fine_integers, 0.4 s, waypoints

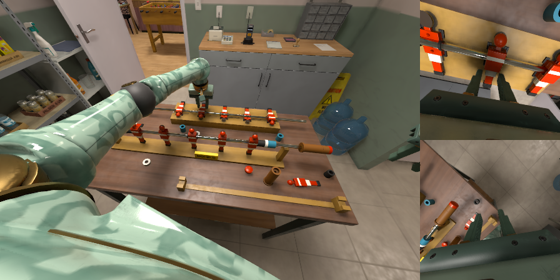R 507 -345 212, 18 -5 -98, -28 -96 0, 35. L 662 327 67, 18 5 -98, -31 95 -1, 34. Base. Head 25 50. Camera 124 33 523, 58 27 -77, 43 -91 0
50719,-34499,21166,30678,-4433,2877,3531,66244,32711,6743,-4638,29171,312,3440,0,0,0,4392,8795

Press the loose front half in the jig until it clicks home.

50735,-34527,21135,30732,-4266,2953,3531,65979,32596,8238,-4632,29180,439,3440,1,1,-3,4373,8795
